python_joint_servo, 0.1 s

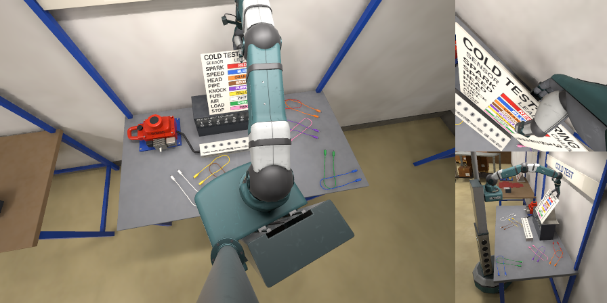R joints 22 61 45 75 -8, 648 -224 439, -59 15 -79, 77 -19 -61, 54, tips 15 12 124, 21 81 126, 5 80 126. Torso joints 957. Base. Head -25 66. Camera -6 147 1046, 37 -17 -91, -43 -90 0
arm.servo_j([0.380, 1.065, 0.777, 1.306, -0.139])
arm.gripper.move(0.054)
arm.move_thumb(0.015, 0.012, 0.124)
arm.move_index(0.021, 0.081, 0.126)
arm.move_middle(0.005, 0.080, 0.126)
torso.move(0.957)
base.move(0.000, 0.000, 0.000)
head.move(-0.442, 1.152)

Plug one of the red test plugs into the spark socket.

arm.gripper.move(0.055)
arm.move_index(0.021, 0.082, 0.126)
arm.move_middle(0.004, 0.082, 0.126)
